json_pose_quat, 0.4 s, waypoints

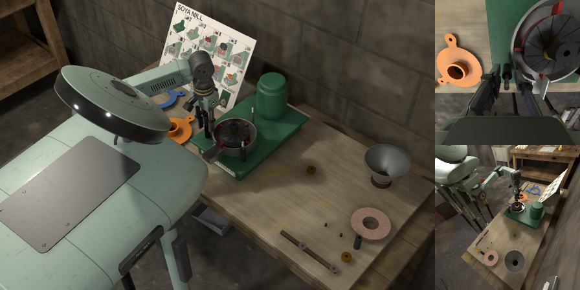R 586 150 147, 0 -1 -100, -13 -99 1, 27. Base. Camera -303 -647 1285, 53 45 -72, 61 -79 -5
{"arm": {"position": [0.586, 0.150, 0.147], "rotation": [0.003, 0.998, -0.065, 0.000], "gripper": 0.027}, "base": [0.000, 0.000, 0.000]}

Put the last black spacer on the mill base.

{"arm": {"position": [0.586, 0.148, 0.196]}}
